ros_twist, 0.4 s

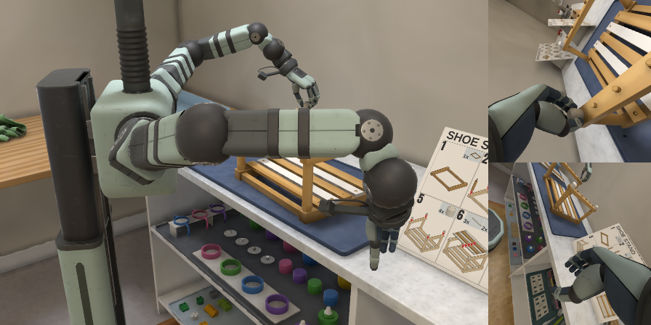R 468 -452 175, 0 1 -100, 43 90 1, 42, tips 13 12 105, 18 66 105, 3 66 105, -11 67 102. L 532 372 203, 22 11 -97, -69 72 -7, 16, tips 13 -25 104, 18 -53 105, 4 -54 105, -10 -48 102. Base. Camera 186 -1139 634, 9 92 -38, 99 -10 -2

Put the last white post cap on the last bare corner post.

right_twist: {linear: {x: 0.000, y: 0.000, z: 0.000}, angular: {x: 0.00, y: 0.00, z: 0.00}}
right_gripper: {position: 0.042}
right_thumb: {thumb_x: 0.000, thumb_y: 0.000, thumb_z: 0.000}
right_index: {index_x: 0.000, index_y: 0.000, index_z: 0.000}
right_middle: {middle_x: 0.000, middle_y: 0.000, middle_z: 0.000}
right_ring: {ring_x: 0.000, ring_y: 0.000, ring_z: 0.000}
left_twist: {linear: {x: 0.000, y: 0.000, z: 0.000}, angular: {x: 0.00, y: 0.00, z: 0.00}}
left_gripper: {position: 0.019}
left_thumb: {thumb_x: -0.002, thumb_y: 0.021, thumb_z: 0.005}
left_index: {index_x: 0.002, index_y: -0.013, index_z: 0.003}
left_middle: {middle_x: 0.001, middle_y: -0.014, middle_z: 0.002}
left_ring: {ring_x: 0.000, ring_y: -0.003, ring_z: 0.000}
cmd_vel: {linear: {x: 0.000, y: 0.000}, angular: {z: 0.000}}
